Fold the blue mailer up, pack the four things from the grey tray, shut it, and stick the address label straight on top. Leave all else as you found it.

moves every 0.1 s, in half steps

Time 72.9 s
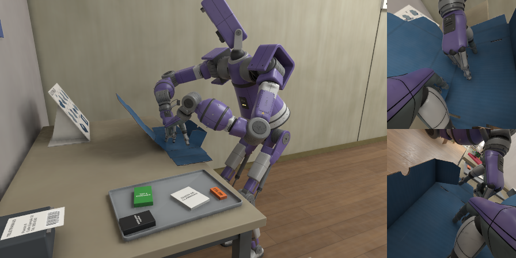C517 R469607561500600499530499405057t515497624i515595626m506543573r490540565e461544655 L479600527504600498585495448073t515512623i515393623m506456575r490459566e560581497

L560468449500518500500i499501500
L551476436499520498500i500501500
L538488422500518500500i500501501
Rm500500501 L528498418501516502500
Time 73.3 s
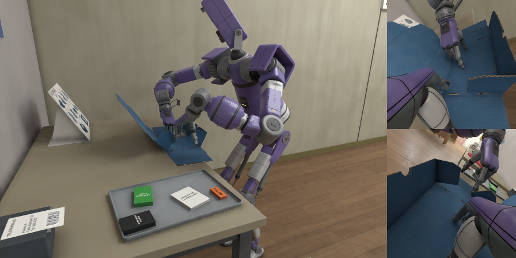C517 R469607561500600499530499405057t515496624i514595626m506543573r490540565e461544655 L489596514503600497578496437072t515512623i515394623m506456575r490459566e570577489

L515502447
L505500478
hold
hold
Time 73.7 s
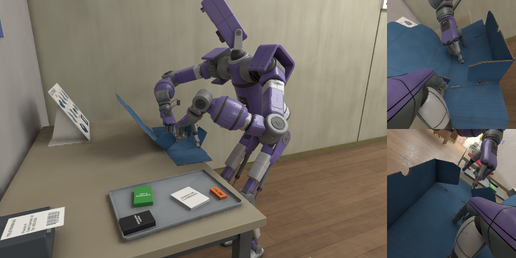C517 R469607561500600499530499405057t515496624i514595626m506543574r490540565e461544655 L490596509503600497576496435072t515512623i515395624m506456575r490459566e573575487

hold
hold
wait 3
L536508478507504506500
L575516458515508513500
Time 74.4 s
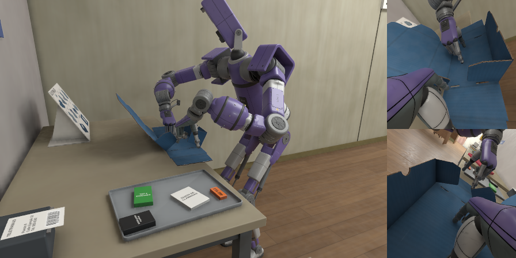C517 R469607561500600499530499405057t515497624i515595626m506543574r490540565e461544655 L492597508501600499576498435072t515512623i515395624m506456575r490459566e576575486

L598520445518510518500
L596518446518510518500
L592520447518508518500
L581520452518502518500
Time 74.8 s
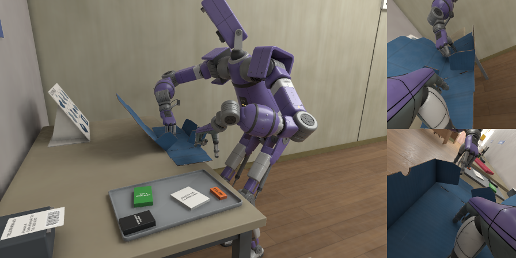C517 R469607561500600499530499405057t515496624i514595626m506543574r490540565e461544655 L512600497488599511570516431072t515512623i515395624m506456575r490459566e602572486

L569520458517494521500
L555520467517484523500e573506543
L548522471520480524500
L546522471520478524500
